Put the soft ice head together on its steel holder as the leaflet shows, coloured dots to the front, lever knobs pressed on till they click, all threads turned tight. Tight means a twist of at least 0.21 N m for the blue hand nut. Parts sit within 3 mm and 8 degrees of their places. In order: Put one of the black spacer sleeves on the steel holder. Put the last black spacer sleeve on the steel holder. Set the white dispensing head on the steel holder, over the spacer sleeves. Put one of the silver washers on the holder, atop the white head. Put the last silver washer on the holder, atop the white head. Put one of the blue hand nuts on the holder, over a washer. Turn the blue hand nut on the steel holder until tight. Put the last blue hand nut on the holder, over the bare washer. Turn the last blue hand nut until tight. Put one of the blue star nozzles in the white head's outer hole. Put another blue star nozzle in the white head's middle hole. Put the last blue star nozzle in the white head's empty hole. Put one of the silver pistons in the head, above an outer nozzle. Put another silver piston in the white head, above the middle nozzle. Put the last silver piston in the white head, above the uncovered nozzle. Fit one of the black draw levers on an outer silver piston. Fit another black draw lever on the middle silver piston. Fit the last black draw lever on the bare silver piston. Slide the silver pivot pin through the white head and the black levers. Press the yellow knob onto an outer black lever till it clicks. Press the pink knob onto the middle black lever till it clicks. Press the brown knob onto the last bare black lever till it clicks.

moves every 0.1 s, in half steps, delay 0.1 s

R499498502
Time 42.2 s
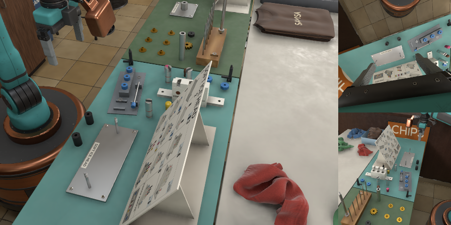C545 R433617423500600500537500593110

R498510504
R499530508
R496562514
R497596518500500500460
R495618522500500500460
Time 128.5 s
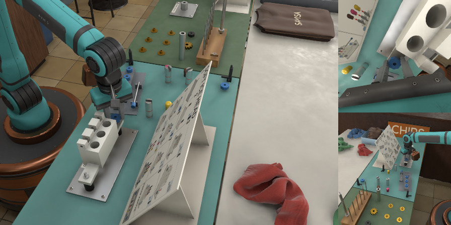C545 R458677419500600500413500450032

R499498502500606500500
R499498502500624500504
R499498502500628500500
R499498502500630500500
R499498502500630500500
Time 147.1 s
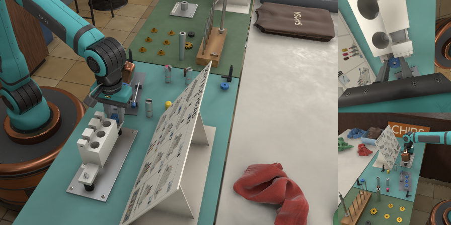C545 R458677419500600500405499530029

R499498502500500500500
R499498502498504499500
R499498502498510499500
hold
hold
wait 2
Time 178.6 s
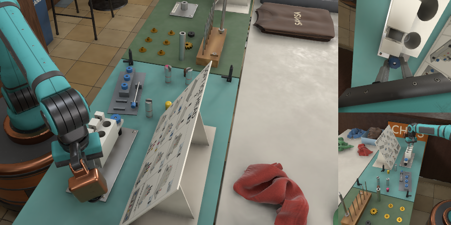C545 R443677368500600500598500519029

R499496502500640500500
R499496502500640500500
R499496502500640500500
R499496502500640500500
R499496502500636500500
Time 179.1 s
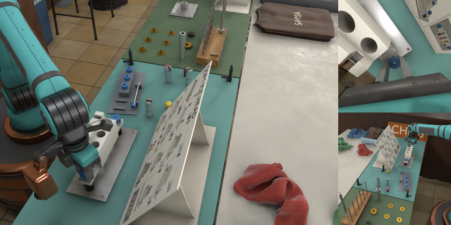C545 R443677368500600500567500426029

R499496502500616500500
R499496502500588500510
R499496502500532500500
R499496502500478500505
R499498502500424500500
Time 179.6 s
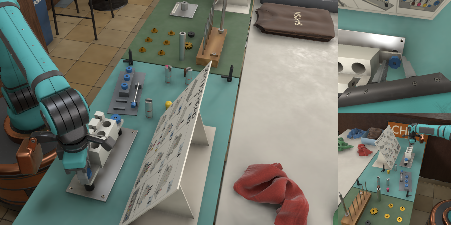C545 R443677368500600500509500400039

R498498504500388500500
R498498504500368500500
R498496504500362500500
R499496502498360499500
R499496502498360499500
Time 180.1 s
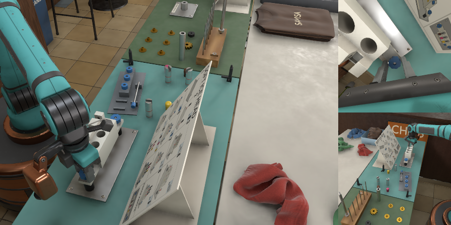C545 R443677368500600501580501440037

R499496502498360499500
R499496502500360500500
R499496502500360500500
R499498502500362500500
R498498504500362500500
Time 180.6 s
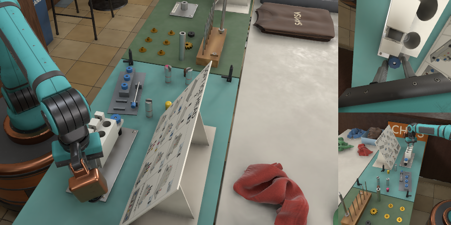C545 R443677368499600500592500539037

R498496504501362498500
R497496501501360498500
R497496501501360498500
R499496502500360500500
R499496502500364500500
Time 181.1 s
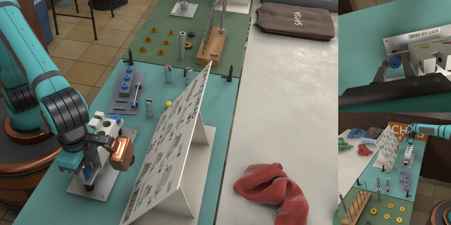C545 R443677368500600500515500599037

R499496502500384500500
R499498502500412500495
R499498502500468500500
R499498502500522500492
R499498502500576500500
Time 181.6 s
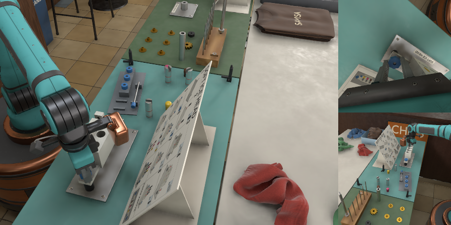C545 R443677368500600500452500588031

R499498502500612500500
R499498502500632500500
R499498502500638500500
R499498502500640500500
R499498502500640500500
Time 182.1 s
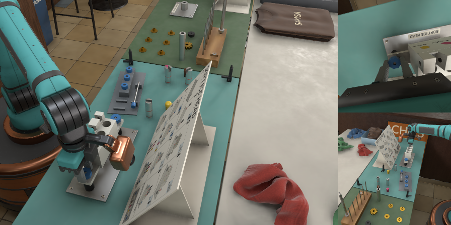C545 R443677368500600500534500594031

R499498502500640500500
R499498502500640500500
R499498502498640499500
R499498502498640499500
R499498502500638500500
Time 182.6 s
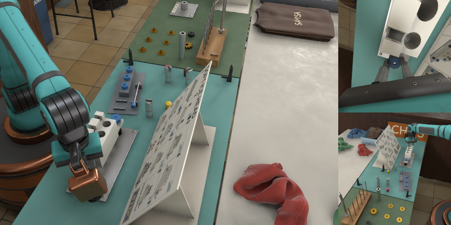C545 R443677368500600500598500519031

R499498502500638500500
R499498502500640500500
R499498502499640502500
R499498502499640502500
R499498502500636500500
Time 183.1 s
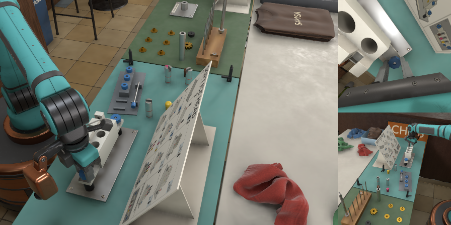C545 R443677368500600500567500426031

R499498502500616500500
R499498502500588500509
R499498502500532500500
R499498502500478500510
R499496502500424500506
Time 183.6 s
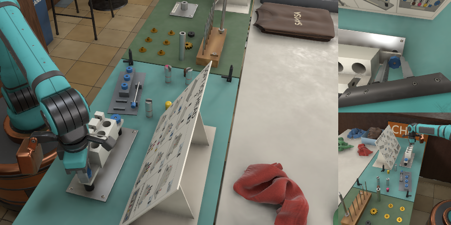C545 R443677368500600500509500400040

R498496504500388500500
R498496504500370500500
R498496504500362500500
R499496502500360500500
R497496501498360499500
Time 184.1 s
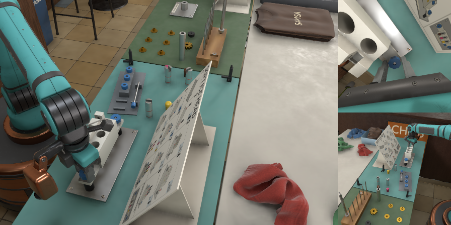C545 R443677368500600501580501440037

R497496501498360499500
R499496502498362499500
R499496502500362500500
R499498502500360500500
R499498502501360498500
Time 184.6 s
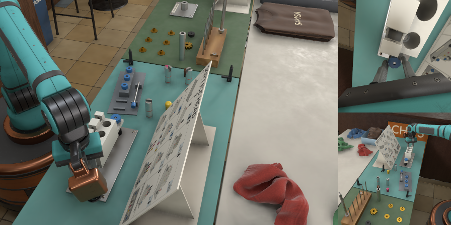C545 R443677368499600500592501538037

R498496504501360498500
R498496504500362500500
R499496502500362500500
R499498502500360500500
R499498502500364500500
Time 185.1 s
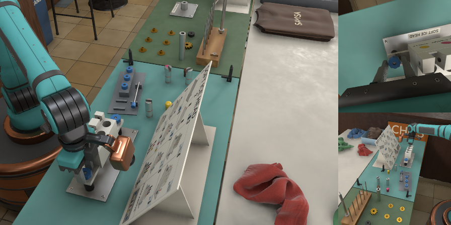C545 R443677368500600500515500599037

R497496501500382500500
R499496502500408500500
R499496502502444501500
hold
hold
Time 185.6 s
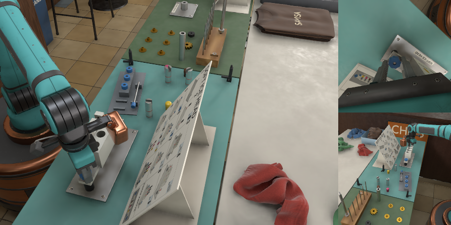C545 R443677368500600500446500584037

hold
hold
R499498502500524500494
R499498502498550499487
R499498502498586499500
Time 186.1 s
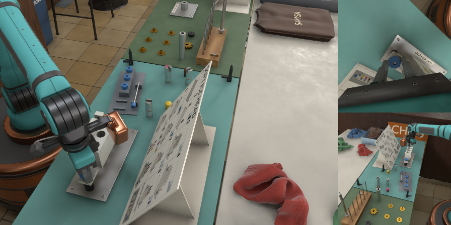C545 R443677368500600500451499587029

R499498502498614499500
R499498502500632500500
R499498502500638500500
R499498502498640499500
R499498502498640499500
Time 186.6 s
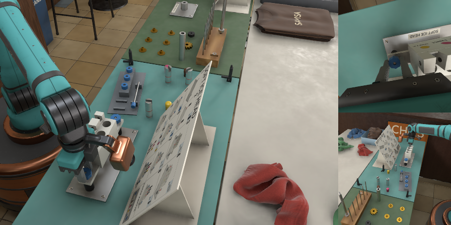C545 R443677368500600500534500594029

R499498502498640499500
R499498502500638500500
R499498502500638500500
R499498502500640500500
R499498502499640502500
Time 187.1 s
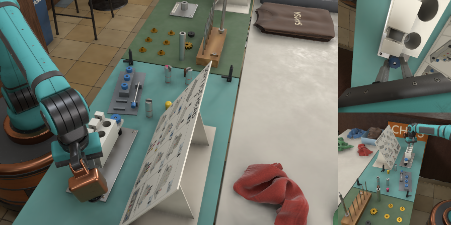C545 R443677368500600500598500520029

R499498502499640502500
R499498502499640502500
R499498502499640502500
R499498502500640500500
R499498502500636500500
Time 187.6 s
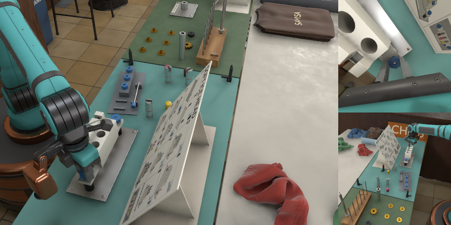C545 R443677368500600500567500426029

R499498502500616500500
R499496502500586500510
R499496502500532500500
R499496502500478500500
R498498504500424500500
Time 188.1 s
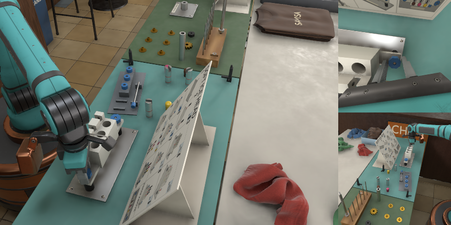C545 R443677368500600500509500400039

R498498504500388500500
R498496504500368500500
R499496502500362500500
R499496502500362500500
R499496502500360500500
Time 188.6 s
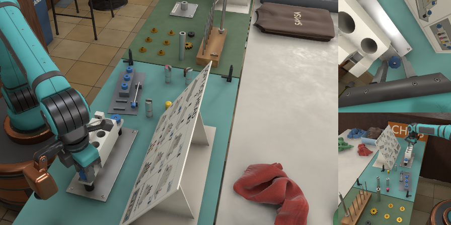C545 R443677368500600500580500440039

R499496502498360499500
R497496501498360499500
R497496503498362499500
R497496503500362500500
R499498502500360500500
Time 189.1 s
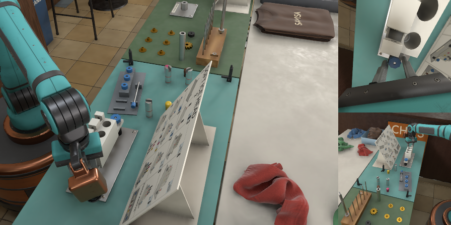C545 R443677368500600500592501538039

R499498502500360500500
R499498502501360498500
R499496502501360498500
R499496502500360500500
R499496502500364500500
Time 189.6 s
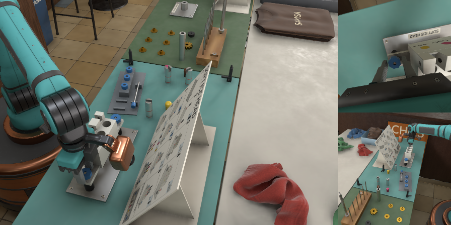C545 R443677368500600500514500599039

R499496502500384500500
R499496502502414501493
R499498502502468501500
R499498502500522500492
R499498502500576500500
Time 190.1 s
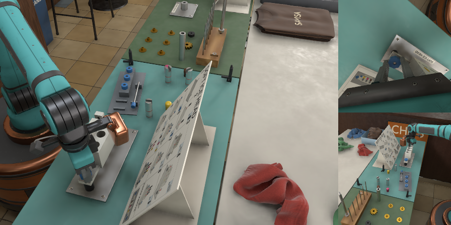C545 R443677368500600500452500588031

R499498502500612500500
R499498502500632500500
R499498502500638500500
R499498502500640500504
R499498502498636499500
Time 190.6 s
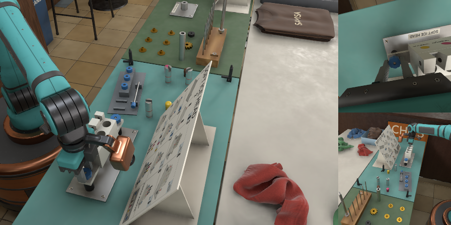C545 R443677368500600500534500594029

R499498502498610499505
R499496502500486500500
hold
R499496502502444501504
hold
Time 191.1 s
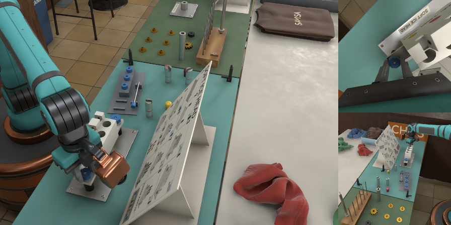C545 R444677368500600500560500580030

R498496504500494500504
R498496504500498500490
hold
hold
R498496504498506499500
R497496501498516499500
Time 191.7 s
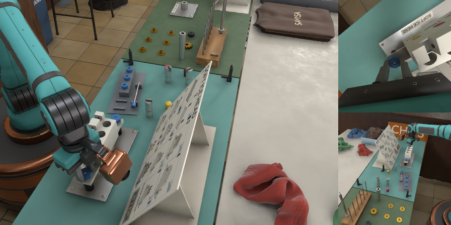C545 R444677368500600501555500583029

R497496501498524499500
R499496502498528499500
R499496502498522499500
hold
hold
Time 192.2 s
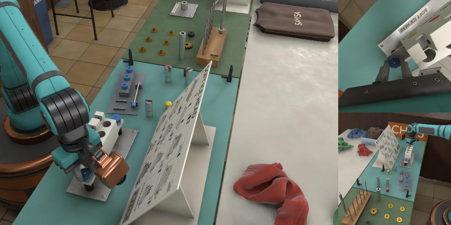C545 R444677368500600500566500575029

hold
R498496504500504500511
hold
hold
hold
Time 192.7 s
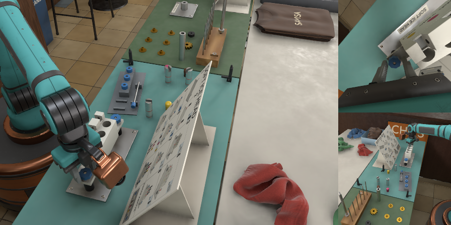C545 R443677368500600500567500574040

hold
hold
R499476502
R499450502
R499410506
R500388515
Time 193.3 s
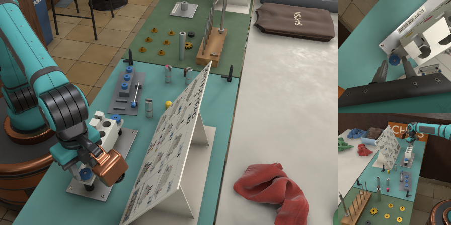C545 R444672368500600500567500574040

R504390543
R508412573
R514446606
R518474627
R518490640
